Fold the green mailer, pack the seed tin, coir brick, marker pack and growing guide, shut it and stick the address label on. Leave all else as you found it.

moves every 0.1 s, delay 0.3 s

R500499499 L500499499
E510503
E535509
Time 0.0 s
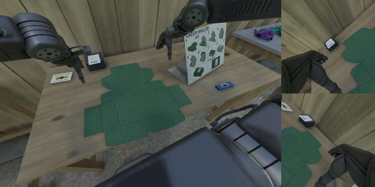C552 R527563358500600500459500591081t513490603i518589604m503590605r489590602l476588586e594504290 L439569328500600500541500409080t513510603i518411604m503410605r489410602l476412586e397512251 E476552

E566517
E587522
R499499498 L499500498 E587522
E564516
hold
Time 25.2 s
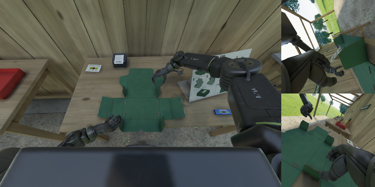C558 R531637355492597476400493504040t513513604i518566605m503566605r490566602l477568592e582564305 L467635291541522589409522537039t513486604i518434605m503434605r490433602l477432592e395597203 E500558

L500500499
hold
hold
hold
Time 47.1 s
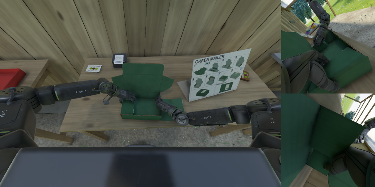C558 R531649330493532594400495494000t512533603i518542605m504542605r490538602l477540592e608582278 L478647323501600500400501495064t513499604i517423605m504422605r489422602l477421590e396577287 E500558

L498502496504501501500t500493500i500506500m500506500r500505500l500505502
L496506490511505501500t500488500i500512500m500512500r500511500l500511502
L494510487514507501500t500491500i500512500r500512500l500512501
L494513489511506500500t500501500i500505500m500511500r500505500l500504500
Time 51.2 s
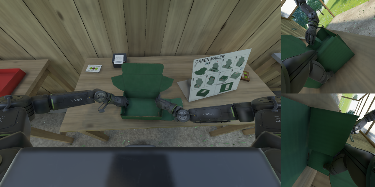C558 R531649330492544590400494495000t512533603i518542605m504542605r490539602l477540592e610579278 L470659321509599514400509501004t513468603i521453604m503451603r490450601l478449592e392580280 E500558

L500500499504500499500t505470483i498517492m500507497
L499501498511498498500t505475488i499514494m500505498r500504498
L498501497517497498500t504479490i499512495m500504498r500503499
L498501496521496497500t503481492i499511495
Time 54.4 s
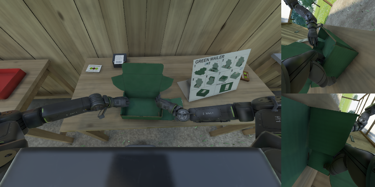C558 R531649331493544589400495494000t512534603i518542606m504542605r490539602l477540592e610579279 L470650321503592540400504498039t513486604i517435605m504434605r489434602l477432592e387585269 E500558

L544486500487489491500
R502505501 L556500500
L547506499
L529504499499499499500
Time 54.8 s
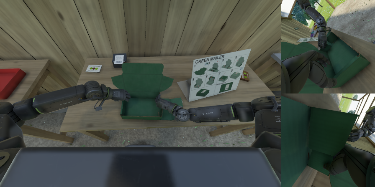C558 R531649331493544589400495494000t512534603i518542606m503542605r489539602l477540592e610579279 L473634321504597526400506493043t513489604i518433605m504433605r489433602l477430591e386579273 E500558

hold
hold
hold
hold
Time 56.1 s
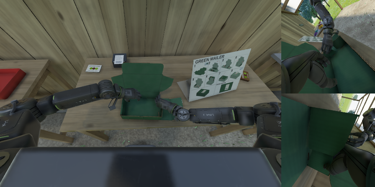C558 R531649331493544589400494494000t512534603i518542606m503542605r489539602l477540592e612582274 L489635320507598519402510486044t513489604i518433605m504432605r489432602l477430591e395586280 E500558

R497504501t500499500i500501500m500501500r500501500l500501500 L505551502m500511500l500506500
R494504501t500499500i500502500m500502500r500502500l500502500 L504562502t500495499i500501500m500500501r500504500l500503500
R494503501t500499499i500503500m500503500r500504500l500503500 L501558501t500501500i500500501m500500501r500502500l500502500
R493502501t500500499i501506501m500503500r500503500l500504500 L500545499t500501500i500499500l500503500
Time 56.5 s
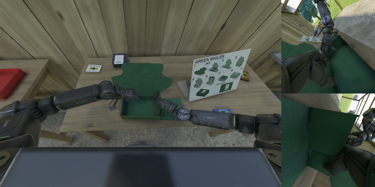C558 R531649331493545589400495495000t512532604i518543606m503543606r489539602l477540592e612588266 L489638320507598519401510486035t513484604i518437605m504437605r489438602l477437591e396588280 E500558

R494492500t502494500i500514500m500510500r500514501l499512501 L499531498t501494499i499505499m500504499
R497478499t502487500i501521497m500513499r500515500l499517500 L499522498t500499501i500503500m500503500e505506499
R500465499t502485501i499515498m500513500r500516500l500516500 L499515498t500499500i500501500m500501500e504504500
R502458499t500492500i500508499m501508500 L500509499t500493498i500504499m500503499e503502501
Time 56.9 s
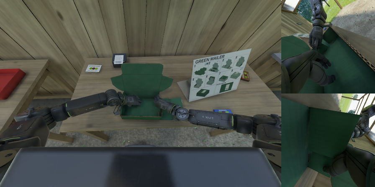C558 R529650330493546589400495495004t511528604i518543606m503545606r489542602l477543592e611589266 L490656320507598519401510486027t512480604i518441606m504440606r489443602l477441591e401597276 E500558

R512462496494500503500t500499500l501505500 Lt502486496i500508498m500505498e502502500
R528473493483499508500t500503500 Lt503485496i500508498m500505498
R543483488472498513500 Lt503489497
R552489484466498516500l500501500 Lt501495499i500503500m500502500
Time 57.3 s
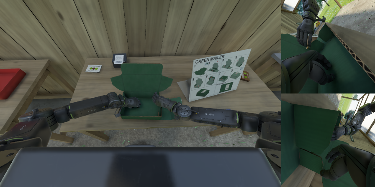C558 R529641331493546589400495495033t513515604i518561605m503559605r489559602l477560592e614584268 L490661321507598520401510486019t511476603i518444605m504443605r489443602l477442591e402598276 E500558

R555491482464498517500 Lt499514505i500493503m500497502
R556493482463498517500 Li500491503
R556493483463498517500 Li500488503
R555493485463498517500 Lt499515503i500488503
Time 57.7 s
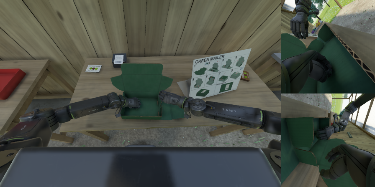C558 R539634327485564575402482496031t513518604i518561605m504560605r489561602l477562592e621573259 L490661320508598519402511486000t514462600i518452603m504448603r489443602l477442591e402598276 E500558

R553504487470498517500 Lt499517504i500489503
R548525491482499517500 Lt499519504i500490503
R544545495493501516500 Lt500519504
R541558498500502515500 Lt500520503
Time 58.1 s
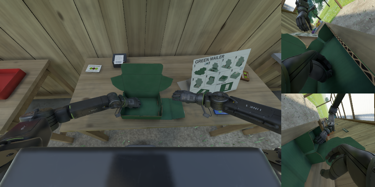C558 R557633321470585543407464505030t513518604i518561605m504560605r489561602l477563592e626567249 L490661321508598519402511486007t513466602i517447604m504445605r489443602l477442591e402598276 E500558

R534552498503502512500 Lt500520503i501495500
R521535498 Lt500521503
Lt501522503i501501499
Lt501523503i500506499
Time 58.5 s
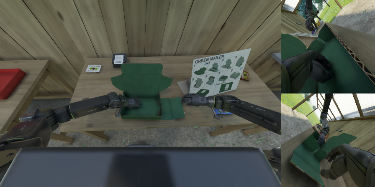C558 R571643318453583530415448511030t513518604i518561605m504560605r489561602l477563592e624573249 L490661321508598520402511486015t512470603i517439607m504445605r489443602l477442591e402598276 E500558

Lt501524503i500507499
R498501500 Lt501525502
Lt501525502
Lt502525502
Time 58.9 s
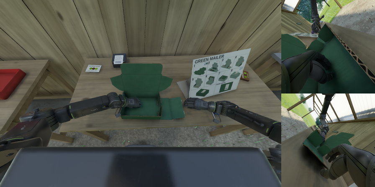C558 R576652318448579533419443511030t513518604i518561605m504560605r489561602l477563592e621580251 L490661321508598520402510486017t512472603i518439606m504445605r489443602l477442591e401598276 E500558

L496507499500499500500t503522502
R497500500t500502500i500498500m500497500r500497500l500498500
R488503501t500504500i500496500m500495500r500494500l500496500
R477507501t500504500m500495500l500496500 Lt504521501
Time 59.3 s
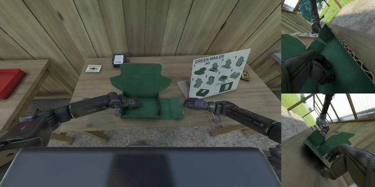C558 R576652318449579533419443511030t513518604i518561605m504560605r489561602l477563592e621580251 L490661321507598520401510486020t511477604i518444606m504445605r489443602l477442591e402598277 E500558

R469510502500499500500t500504500i500496500m500495500r500494500l500495500
R466510502t500504500i500497500m500495500r500494500l500495500
R475507502i500496500m500495500r500494500l500495500 Lt505521501
Rt500503500i500496500m500495500r500494500l500495500
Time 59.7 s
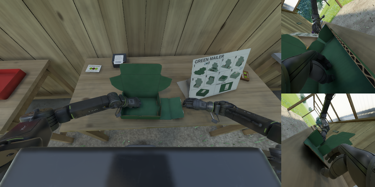C558 R574653318449579533419443511024t513521604i518558605m504556605r489556602l477560592e620581251 L490660321507598520402510486021t511478605i518444606m504445605r489443602l477442591e401599276 E500558

Rt500504500i500496500m500495500r500494500l500494500 Lt505520501
Ri500496500m500495500r500494500l500494500 Lt505520500
Rt499504500i500496500m500494499r500495499l500494500 Lt506520500
Rt499504500i500496500m500494499l500494500 Lt506519500
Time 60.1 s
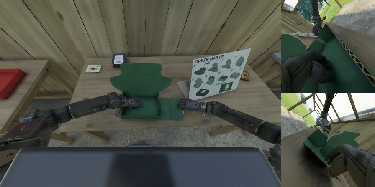C558 R565656319448579532419443510015t513525604i518554605m504550605r489549603l477554592e618585252 L490660321507598520402510486020t511477605i518444606m504445605r489443602l477442591e402599276 E500558

Rt500502500i500496500m500496500
R497498500t500499500i500496500m500501500
R490488500499500498500i500496500 Lt506518502
R480478500498499495500i500496500m500501499
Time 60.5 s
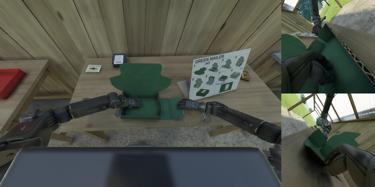C558 R565656319448579532419443510007t513528604i518549605m504545605r489543602l476547592e618585252 L490661321507598520402510486020t512478604i518444606m504445605r489443602l477442591e401599276 E500558

R470472500496498486500t500505499i499500500m500498500r500497500l500497500 Lt507517503
R463475500494497478500t501511497i499498498m500496499
R460480501493497472500t502516495i499496497m500495498 Lt507516503
R460485502493497470500t502516494i500495497r501498499
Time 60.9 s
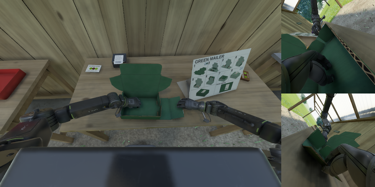C558 R563654319450581531418444510006t512527605i518544605m504545605r489543602l476544592e619583252 L490661321507598520402510486020t512478603i518444606m504445605r489443602l477442591e401599276 E500558

R461487503493498470500i500497499r501497499l501499499 Lt508515501
R461486503494499472500e488482544 Lt508513501
R462480504495500476500r501498499 Lt508511501
R463475504496501481500r501497499
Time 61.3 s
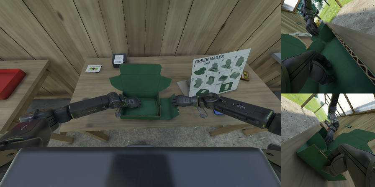C558 R552648318473593523405470510000t512528605i517540603m503541604r489542602l476543593e621574258 L490660321507598520402510486022t512480605i518444606m504445605r489443602l477442591e401598276 E500558

R462472504497502485500t503519494 Lt508510501
R460474503497502488500r500498499 Lt508509501
R456479503497502489500r500498499 Lt509507501
R453485503498501490500e469504540
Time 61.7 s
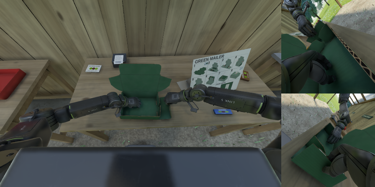C558 R542642319499599517400498509002t511525605i517539602m503540603r489541602l477545593e618568271 L490660321507598520402510486023t512481605i518444606m504445605r489443602l477442591e401598276 E500558

R451493503498501490500e461506543 Lt509506501
R453499503498501491500r501497499 Lt509505501
R465503503498502493500l499495498 Lt509504500
hold
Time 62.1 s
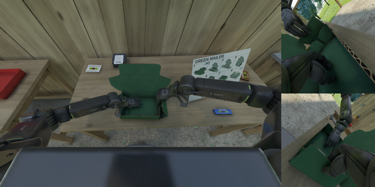C558 R529634319513598514401512510004t511524605i517539602m504540603r489541602l478546593e610568283 L490660321506598520401509486023t512481605i518444606m504445605r489443602l477442591e402598277 E500558

R493504502 Lt509504501
Rl499495499 Lt509504501
hold
Lt510503501
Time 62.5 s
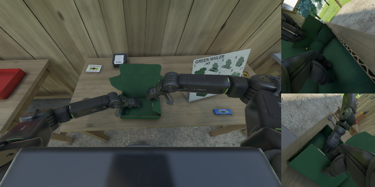C558 R518633320523597512403522510004t511523605i517539602m504540603r490541603l478547593e600570294 L490660321507598520402510486022t512479604i518444606m504445605r489443602l477442591e403598276 E500558

Rt503518495i500503501m500503501r500501500l499498499 Lt510502501
Rt502502499i501517504m500516503r498513502l497507501 Lt510501501
Rt502484500i501532504m500532503r499527501l498522500
Rt501477500i500533502m500532501r499530500l497524498 Lt510501501
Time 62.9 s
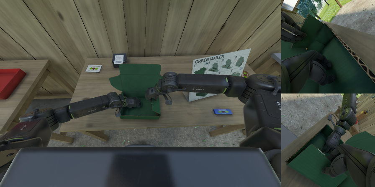C558 R518633320523597512403522510004t511523605i517539602m504540603r490541603l478548593e599570294 L490660321506598520401510486022t512479604i518444606m504445605r489443602l477442591e402598276 E500558

Rt501475499i500523499m500522499r501524498l499519497 Lt510501501
Rt501482497m500510498l501512496 Lt509501501
Rt501489497m500504499r501507498l501506498 Lt509501501
Lt509500501
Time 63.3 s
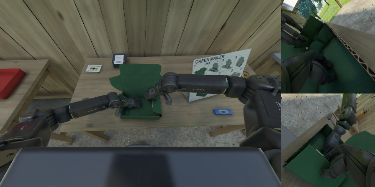C558 R518634320522597511403521511043t512512605i518567607m503567607r488564604l476567594e600570293 L490660321506598520402510486021t513478604i518444606m504445605r489443602l477442591e402598276 E500558

Rt502499500 Lt509500500
Rt501503501
R509492502501499504500t501505501
R525477506502499510500t500506501
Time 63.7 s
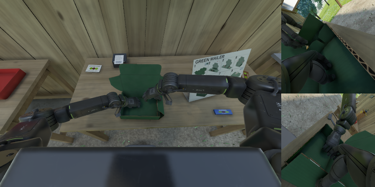C558 R518634320522597511403521511072t513493602i518577605m503577605r489578602l477578591e600570293 L490660321506598520401509486021t513478605i518444606m504445605r489443602l477442591e402598276 E500558

R542469508504499517500t500506501 Lt508500501
R554471507506500524500t499505501 Lt508500501
R559481503507500529500
R561491500508501532500
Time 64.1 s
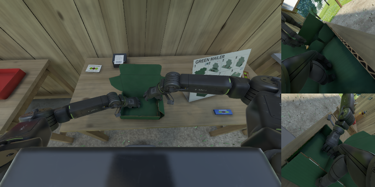C558 R519633320520597512402519511070t514496603i518577605m503577605r489578602l477579590e603569290 L490660321506598520402510486020t513478604i518444606m504445605r489443602l477442591e402598276 E500558

R561499499508502533500 Lt508499500
R560505499509504533500
R555512500509505533500 Lt508498500
R547522500509505533500
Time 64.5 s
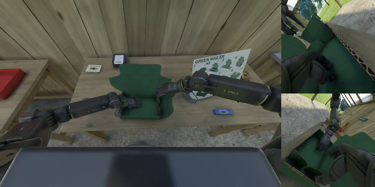C558 R536624322490598518401488509064t513501604i518578605m503578605r489579602l477579590e620565270 L490660321506598520401509486021t513478605i518444606m504445605r489443602l477442591e402598276 E500558

R537534501509506534500
R527546501509507535500 Lt508498500
R519545500508507530500 Lt508497500
R511532499505505520500
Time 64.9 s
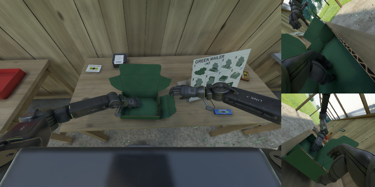C558 R552627321457586527412453510064t513501604i518578605m503578605r489579602l477579590e625566254 L490660321506598520401509486021t512478604i518444606m504445605r489443602l477442591e402598276 E500558

hold
R500506499501501503500 Lt507497500
hold
hold
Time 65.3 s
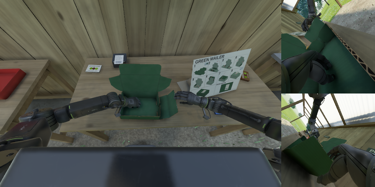C558 R559638322434566536432427509064t513501604i518578605m503578605r489579602l477579590e621580253 L490660321506598520401509486021t513478604i518444606m504445605r489443602l477442591e402598276 E500558

R499487500498499491500
R498473500496497481500 Lt507496501
R498461500494496473500
R500461500494496473500 Lt507496500
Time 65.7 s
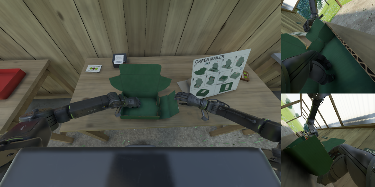C558 R559640322431562538436424509064t513501604i518578605m503578605r489579602l477579590e620582253 L490660321506598520401509486020t512478604i518444606m504445605r489443602l477442591e402598276 E500558

R507479501497498484500
R513502501500500497500 Lt507496499
R515523500502501510500
R513535500504503518500
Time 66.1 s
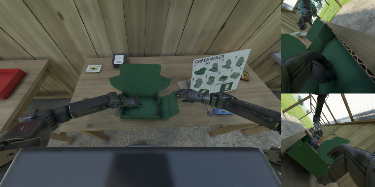C558 R559631322447579531420441510064t513501604i518578605m503578605r489579602l477579590e625570252 L490660321506598520401509485020t512477605i518444606m504445605r489443602l477442591e402598276 E500558

R510541499505504522500e484542510
R508541499505504522500e481544510
R505530498504503516500
R502517499
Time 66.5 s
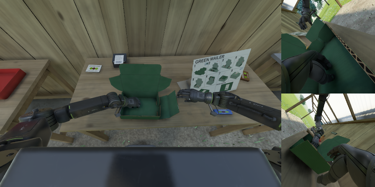C558 R563635322445577532421439510064t513501604i518578605m503578605r489579602l477579590e625571252 L490660321506598520401509485020t512477604i518444606m504445605r489443602l477442591e402598276 E500558

hold
hold
hold
Ri500499500
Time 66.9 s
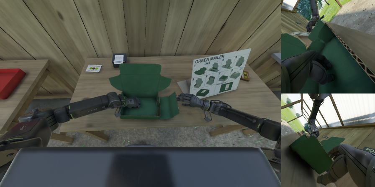C558 R565644322431562538436424509064t513501604i517578605m503578605r489579602l477579590e619583255 L489660321506598520401509485020t512477604i518444606m504445605r489443602l477442591e402598276 E500558

R498500500
R487499500i501498500
R474498501
R463497501
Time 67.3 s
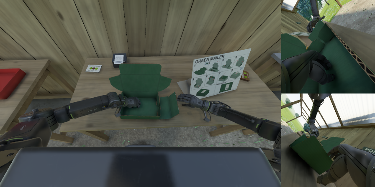C558 R565645322431562538436424509064t513501604i517578605m503578605r489579602l477579590e619583255 L490660321506598520401509485020t512477604i518444606m504445605r489443602l477442591e402598276 E500558

R459497501
R458497500i500498501
R458497500 Lt506496500
R458501500
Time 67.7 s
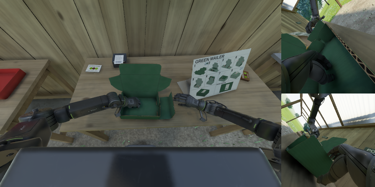C558 R557644322431562538436424509064t513501604i518578605m503578605r489579602l477579590e619584255 L489660321506598520401509485020t512477604i518444606m504445605r489443602l477442591e402598276 E500558

R459504501500500499500
R461504501498499493500
R463502501497498486500
R466498502495496478500i501495501
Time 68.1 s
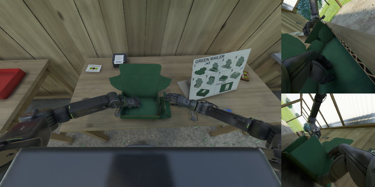C558 R544644322431562538436424509065t513501604i517578605m503578605r489579602l477579590e617587256 L490660321506598520402509485020t512477604i518444606m504445605r489443602l477442591e402598276 E500558

R468495502494495473500t501502501
R471495502493495470500
R472498502493496468500i500496500
R476501502493497468500t501503501i499500500r500498500l500499501
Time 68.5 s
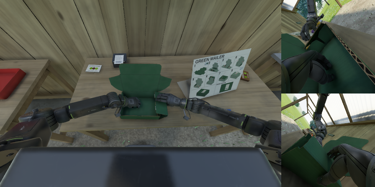C558 R532645322441574533424435510066t512500604i518578606m503578605r489579602l477579590e616587260 L490660321506598520402509485020t512477605i518444606m504445605r489443602l477442591e402598276 E500558

R481504502493498468500t501509501i499499500m500498500r500495500l500496501
R489507502492499467500t501515500i500496500m500496500
R496509503493499467500t502519500i500494500m500496500e427420571
R500507503495500475500m500497500e440444547 Lt506495499
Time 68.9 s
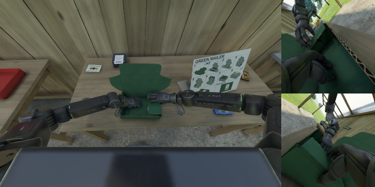C558 R524644322465590525408461510066t512499605i518577606m503578605r489578602l477579590e613573278 L490660321506598520402509485020t512477605i518444606m504445605r489443602l477442591e402598276 E500558

R501504502497500484500t502515500i500498500m500499500e464468524
Rt500509500i500501500m500501500e482489510
Rt500505500i500502500m500502500
R499500500t500503500i500502500 Lt506496500
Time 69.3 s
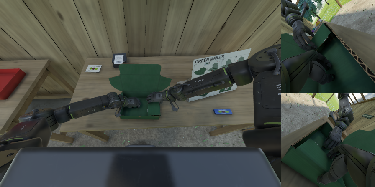C558 R522647322496598518401494510060t512502605i518574606m503574605r489574602l477575591e594550301 L489660321506598520401509485020t512477605i518444606m504445605r489443602l477442591e402598276 E500558

Rt499501500i500502500m500502500
Rt499500500i500502500
Rt499500500i500502500
Rt499500500i500502500
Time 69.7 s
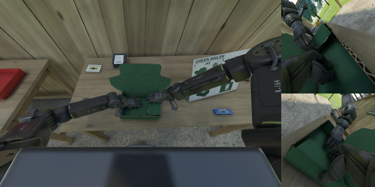C558 R523648322502598517401501511059t513504605i518576606m503575605r489574602l477575591e590546303 L489660321506598520402509485019t512477604i518444606m504445605r489443602l477442591e402598276 E500558

Rm500501500
Lt507497500
Rt500501500
R501502498499498500500t500510500i500496500m500498500
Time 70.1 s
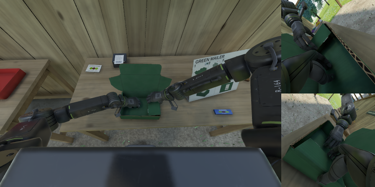C558 R522648322502599517401500510064t513501605i518578606m503576605r489574602l477575591e590546303 L490660321506598520402509485019t512476604i518444606m504445605r489443602l477442591e402598276 E500558

R504505493497495500500t501527498i500487500m500493500
R506509490496493500500t503543491i499478499m500488499
R506512491497494501500t505548486i499476498m500488498
R504516494t507545485i500480497m500489498r500499500
R501520497t509545480i500478493m500485497r500494500l500494501
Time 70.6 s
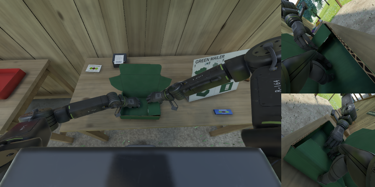C558 R523648322502599516400500509059t512504604i517576606m503575605r489574602l477575591e590546303 L490660321506598520402509485019t512477604i518444606m504445605r489443602l477442591e402598276 E500558

R499522498t509536486i500486495m500489499r500488500l500488501
R497521498t508526492i500495498m500495500r500487500l500486500 Lt507493500
R497520498t506516497i501502501m500503502
R498519499t506508499i501507502m500506502 Lt508493500
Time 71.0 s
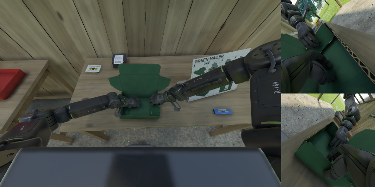C558 R525652320501599514400500504024t507521603i517554604m503559603r489572602l477574591e590549303 L489660321506598520401509485022t512479605i518444606m504445605r489443602l477442591e401598276 E500558

R499516499t505505500i501508502m500506502 Lt508494499
R499510500t504503500i500506501 Lt508494499
Rt502502500i500504501m500502501
R499503500500500500500t501501500m500502500
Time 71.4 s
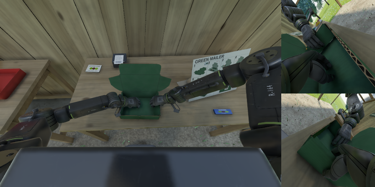C558 R526657320501599514400500504024t508520603i517556604m503557604r489560602l477560591e591554303 L489660321506598520401509485020t512477605i518444606m504445605r489443602l477442591e402598276 E500558

Rt501500500i500502500m500501500 Lt507496499
Ri500502500
Rt500502500i500501500m500498500
R500503500t500516497i500493499m500495499r500499500
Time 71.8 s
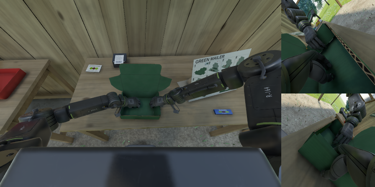C558 R526658320500599513400500503032t510517604i517562605m503561605r489559602l477560591e592556302 L490660321506598520402509485019t512476605i518444606m504445605r489443602l477442591e402598276 E500558

Rt502532489i500484496m501491497r501497500
R502503500t505543479i500477493m501487495r501494499
R502503500i499481494 Lt507496500
R501501499500500505500t506540478i499481493m500487496r500494499l500497500
